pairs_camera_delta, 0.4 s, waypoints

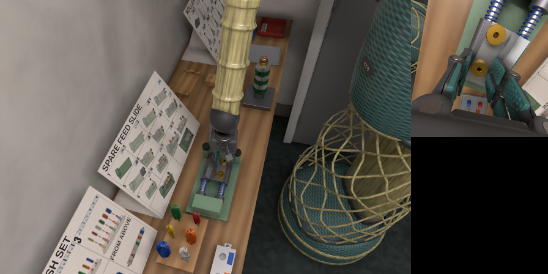R 64 76 1070, 5 57 82, -99 -8 12, 33. Base. Camera 1021, -5 -58 -82

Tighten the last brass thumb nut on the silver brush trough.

position x=+0 y=+1 z=+0 rotation rx=-1.1 ry=-13.4 rz=-19.0 | base forward=+0 left=+0 turn_left=+0.0
